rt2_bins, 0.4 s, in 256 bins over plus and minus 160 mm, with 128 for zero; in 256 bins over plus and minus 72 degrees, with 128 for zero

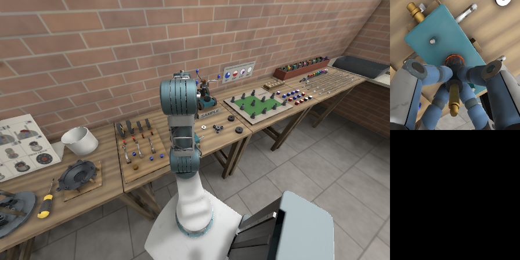R 376 -344 1001, 1 0 -100, -95 32 -1, 17, tips 0 -19 157, 17 0 157, 0 18 157, -19 0 157. Base. Head -54 46. Camera -13 98 1557, 40 -56 -72, -81 -59 0

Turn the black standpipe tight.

0 128 128 128 128 128 127 220 128 111 136 153 126 143 128 152 142 101 126 143 128 128 128 128 128
